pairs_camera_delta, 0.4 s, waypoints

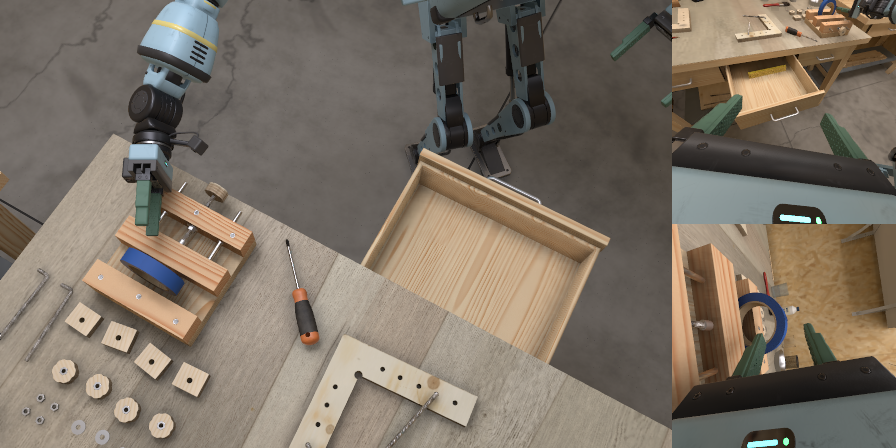R -314 0 1137, 1 96 -27, 0 -27 -96, 54. L 519 -251 1155, -70 66 27, -53 -74 42, 110. Camera 1340, -1 -37 -93

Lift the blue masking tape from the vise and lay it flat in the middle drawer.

R: position x=+2 y=+61 z=-13 rotation rx=+0.1 ry=+0.1 rz=+0.0 | L: position x=+0 y=+0 z=+0
